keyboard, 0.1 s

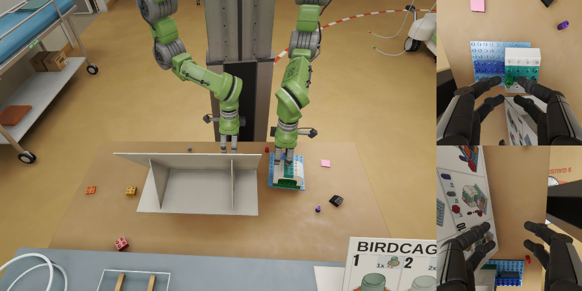R -2 709 664, 0 100 0, 13 0 99, 57, tips 19 -40 147, 18 33 146, -18 34 147, -18 -34 147. L 172 698 583, 0 100 0, -18 0 -98, 26, tips 19 21 146, 18 -21 146, -18 -16 146, -18 16 146. Base. Camera 802, -5 73 68, 100 7 0

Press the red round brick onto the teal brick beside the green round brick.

R> d8 f2 w3 q3 x10 thumb 0 1 0 index 0 -7 -1 middle 0 -7 -1 ring 0 7 -1 L> w1 z2 ring 0 1 0
